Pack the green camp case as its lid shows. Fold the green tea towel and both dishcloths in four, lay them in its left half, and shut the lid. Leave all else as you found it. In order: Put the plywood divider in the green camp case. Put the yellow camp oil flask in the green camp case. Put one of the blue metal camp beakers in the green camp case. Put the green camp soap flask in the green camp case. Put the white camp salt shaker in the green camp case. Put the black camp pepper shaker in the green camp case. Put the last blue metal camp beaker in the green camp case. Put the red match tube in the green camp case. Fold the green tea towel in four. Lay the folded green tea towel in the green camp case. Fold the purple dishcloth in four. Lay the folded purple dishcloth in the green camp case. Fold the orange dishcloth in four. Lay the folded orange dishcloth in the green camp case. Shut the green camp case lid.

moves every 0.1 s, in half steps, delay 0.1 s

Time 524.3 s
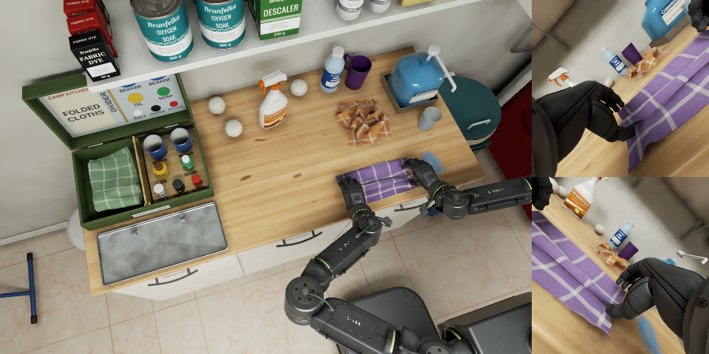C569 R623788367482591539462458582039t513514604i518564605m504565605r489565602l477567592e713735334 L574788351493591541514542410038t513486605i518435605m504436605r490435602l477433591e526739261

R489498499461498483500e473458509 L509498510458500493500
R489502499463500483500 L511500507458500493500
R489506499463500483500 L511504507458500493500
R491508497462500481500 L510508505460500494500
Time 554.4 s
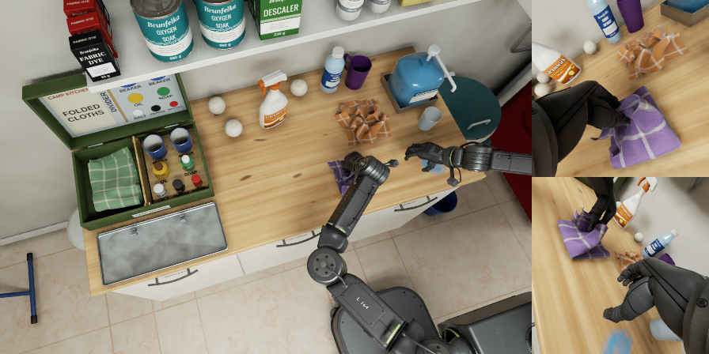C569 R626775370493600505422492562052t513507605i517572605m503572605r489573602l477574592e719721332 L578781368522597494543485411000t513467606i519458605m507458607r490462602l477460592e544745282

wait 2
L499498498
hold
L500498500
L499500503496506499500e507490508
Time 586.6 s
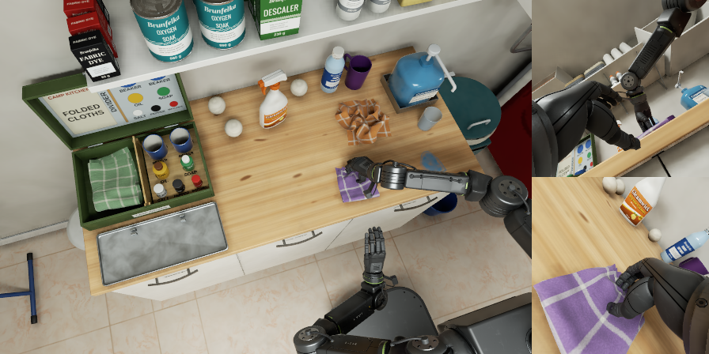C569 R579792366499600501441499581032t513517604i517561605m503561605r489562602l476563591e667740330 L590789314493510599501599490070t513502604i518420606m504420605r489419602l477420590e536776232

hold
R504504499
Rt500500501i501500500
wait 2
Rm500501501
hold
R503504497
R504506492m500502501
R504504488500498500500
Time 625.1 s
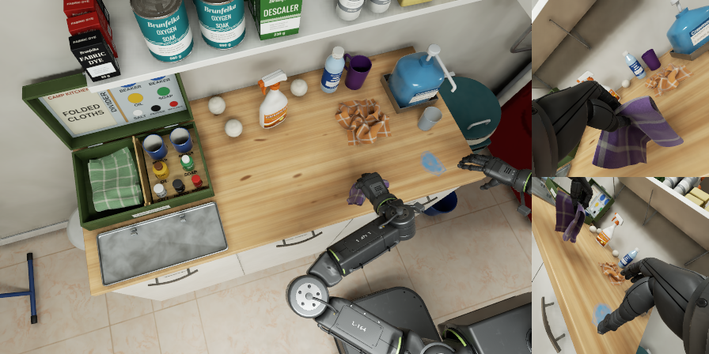C569 R656753351472593523428464559081t513489603i518589604m504589605r489590602l477588586e757728304 L577752344494594534534534412000t513469605i518457606m504457606r489462603l477460592e526722263

hold
L492490502498500501500
L486480509494500502500
L477468514490498503500e505464503
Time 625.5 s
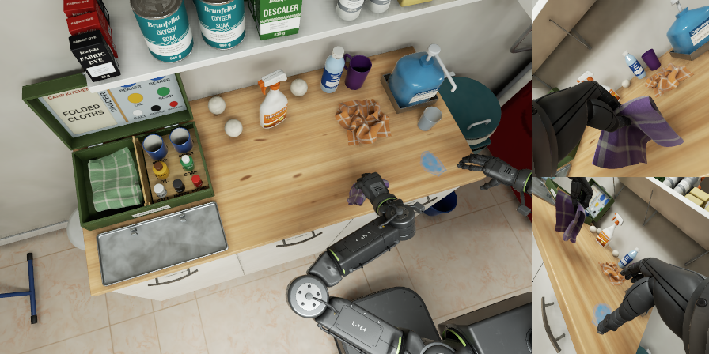C569 R656753351472593523428464559081t513489603i518589604m504589605r489590602l477588586e757728304 L577751344494594534534534412000t513469605i518457606m504457606r489462603l477460592e526722263

L474462517489498506500e507448502
L470456518489498506500e508442499
R499498496 L469454521489498506500e511444501
L469454521487498506500e513444502
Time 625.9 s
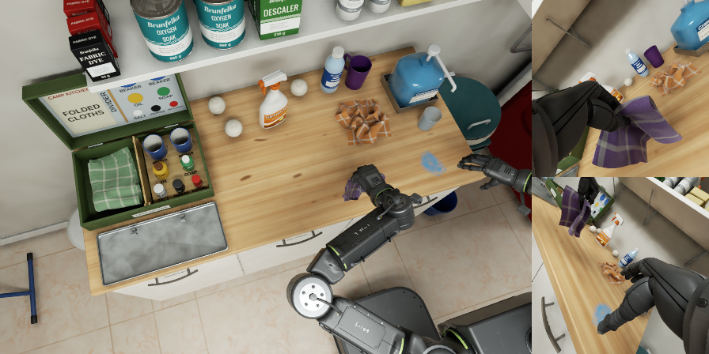C569 R656753351472593523428464559081t513489603i518589604m504589605r489590602l477588586e757728304 L573746347491596528534529410000t513469605i518457606m504457606r489462603l477460592e527715263

L469456521487498506500e516446503
L470460518489498506500e515450501
L473464515491498505500e515456501
L480470511493500504500e515462501
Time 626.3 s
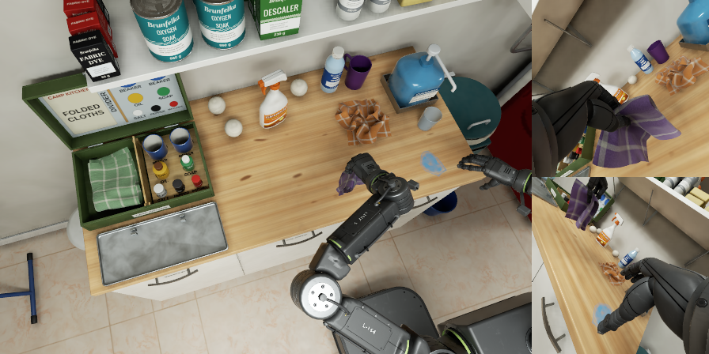C569 R656753350472593523428464559081t513489603i518589604m504589605r489590602l477588586e757728305 L567738351488597520534523409000t513469605i518457606m504457606r489462603l477460592e529705263

L486478509495500504500e513470502
hold
L496494501
hold
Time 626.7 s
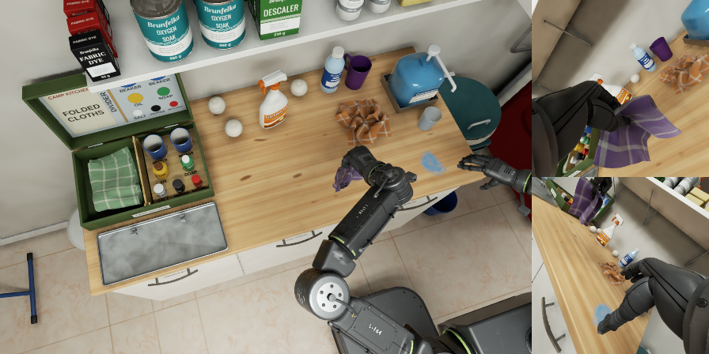C569 R656753350472593523428464559081t513489603i518589604m504589605r489590602l477588586e757728305 L564734352485598517534521408000t513469605i518457606m504457606r489462603l477460592e531700263

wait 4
L499498496
hold
hold
hold
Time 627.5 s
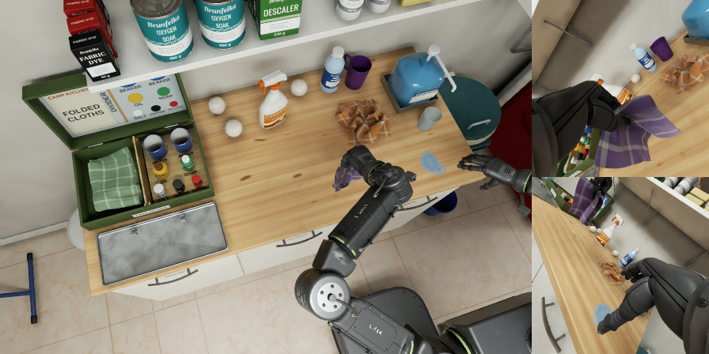C569 R656753350472593523428464559081t513489603i518589604m504589605r489590602l477588586e757728305 L564734353485597517534521408000t513469605i518457606m504457606r489462603l477460592e531700263

hold
B500502500
B501506500
L499500496 B503512500
B505518500
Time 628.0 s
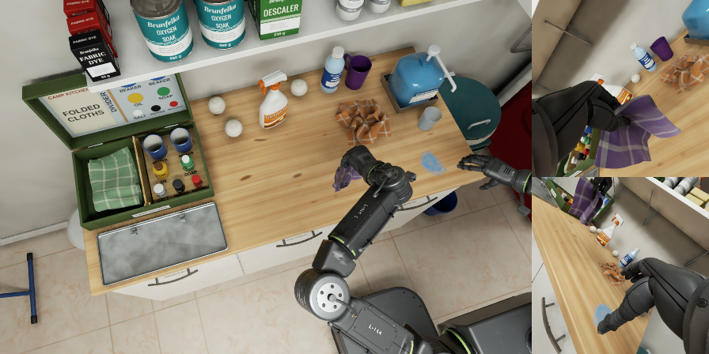C569 R656753350472593523428464559081t513489603i518589604m504589605r489590602l476588586e756728304 L563734352485597517534521408000t513469605i518457606m504457606r489462603l477460592e530700263

B507525500
B508531499
B509537499
B510542500
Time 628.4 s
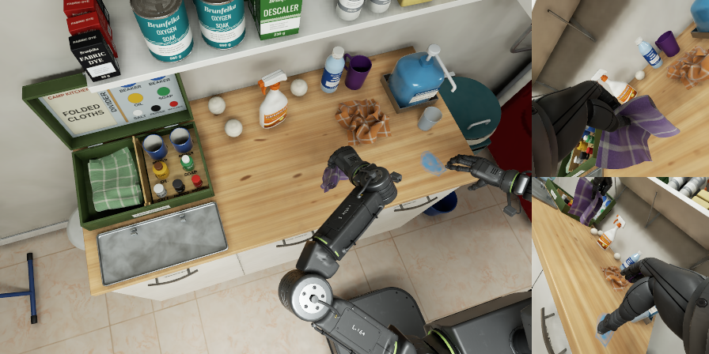C569 R645753350472593523428464559081t513489603i518589604m504589605r489590602l477588586e745728304 L553734352485597517533521408000t513469605i518457606m504457606r489462603l477460592e520700262

B512546500
B513551499
B514555499
B515559500
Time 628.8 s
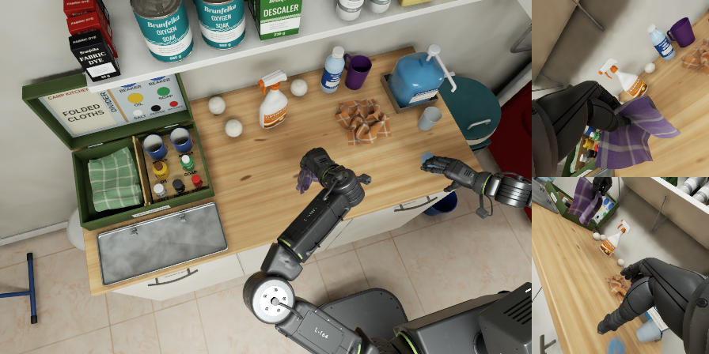C569 R626752348472593523428464559081t513489603i518589604m504589605r489590602l477588586e726728302 L533734351485597517533521408000t513469605i518457606m504457606r489462603l477460592e500700261

B516563500
B516566499
B517568499
B518570499
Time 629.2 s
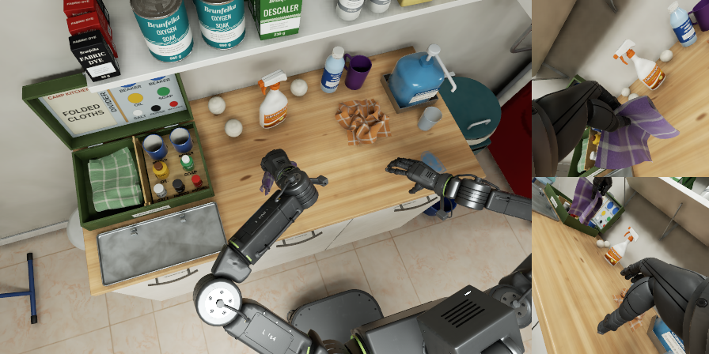C569 R599753347472593523428464560081t513489603i518589604m504589605r489590602l477588586e699728301 L506734349485597517533521408000t513469605i518457606m504457606r489462603l477460592e473700260

B518572499
B518573499
B518573500
B518572499
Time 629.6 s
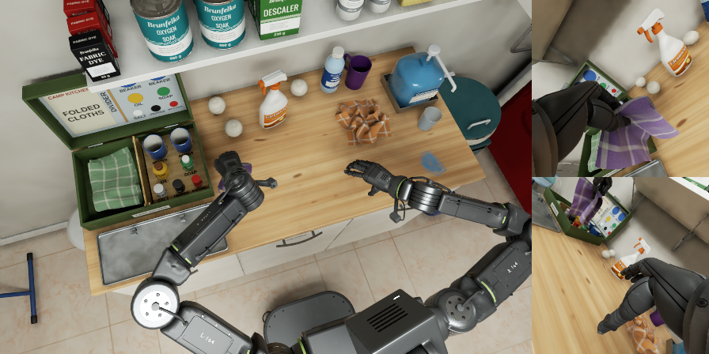C569 R567753345472593523428464560081t513489603i518589604m504589605r489590602l476588586e668728298 L475734348485597517533521408000t513469605i518457606m504457606r489462603l477460592e442700258

B518571499
L501498497 B518570499
B517569500
B517566499
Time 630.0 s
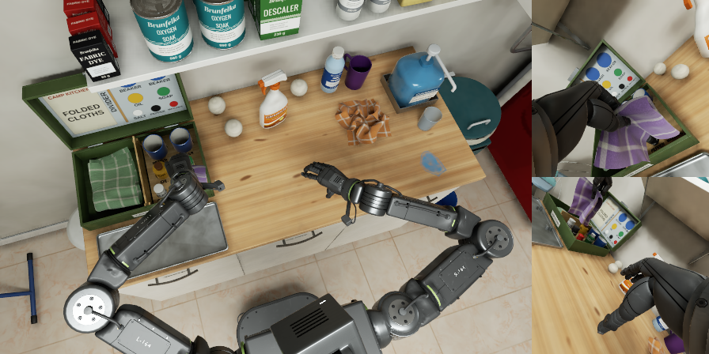C569 R536752343472593523428464560081t513489603i518589604m504589605r489590602l477588586e636728296 L444734346485597517533521408000t513469605i518457606m504457606r489462603l477460592e411700257

B516563499
B515560499
B514556500
B513552500
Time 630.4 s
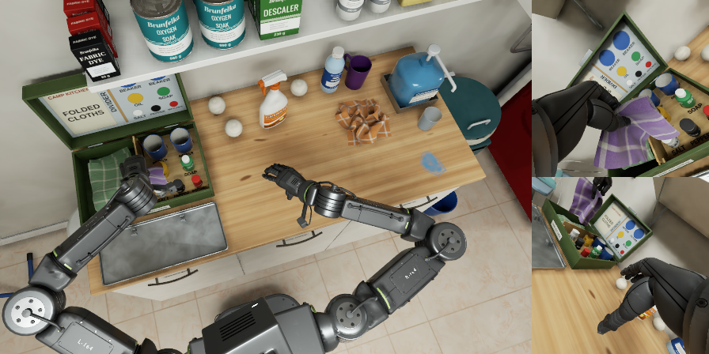C569 R508753342473593523428464560081t513489603i518589604m504589605r489590602l476588586e609728295 L415734345486598517533521408000t513469605i518457606m504457606r489462603l477460592e383700255

B512547500
B511542499
B509537499
B508532499
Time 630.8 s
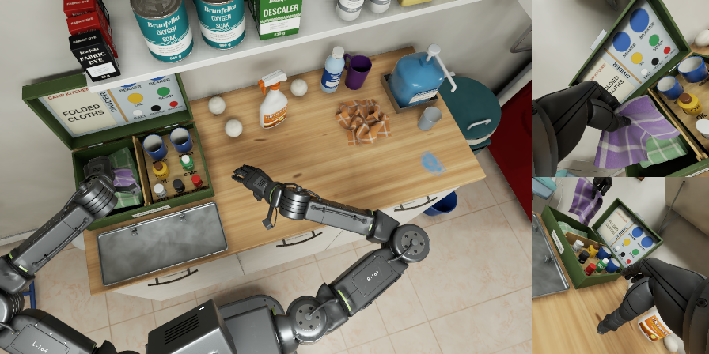C569 R487752341473593523428464560081t513489603i518589604m504589605r489590602l477588586e588728294 L394734344486598517532521408000t513469605i518457606m504457606r489462603l477460592e361700254

B506526500
B505519500
B503513500
B502507500
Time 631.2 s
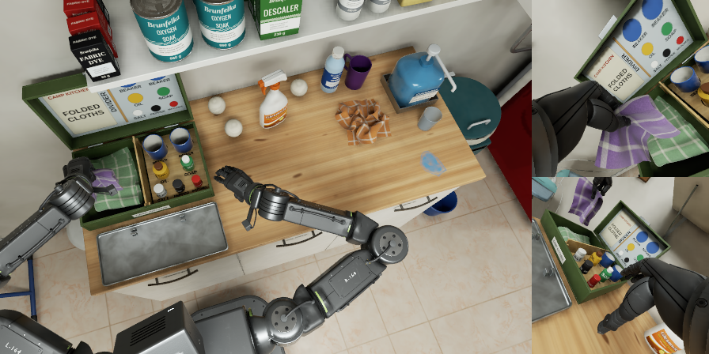C569 R475752340473593523429464560081t513489603i518589604m504589605r489590602l477588586e576728293 L382734343486598517532521408000t513469605i518457606m504457606r489462603l477460592e350700254

hold
hold
hold
hold
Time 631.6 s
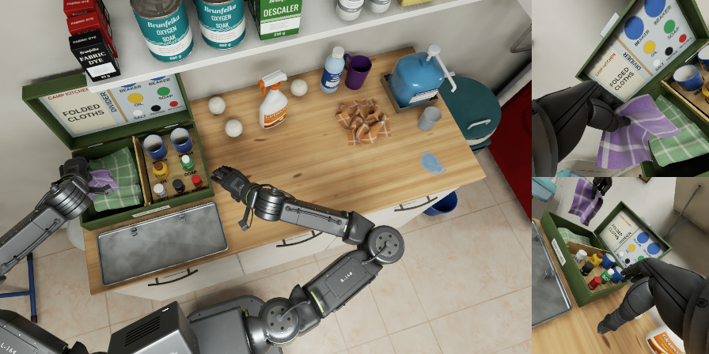C569 R474752340472593523429464560081t513489603i518589604m504589605r489590602l477588586e574728293 L381734343486597517532521408000t513469605i518457606m504457606r489462603l477460592e348700254

hold
L497512499e503496501
L498528501e504492501
L498546501499500503500e504500505
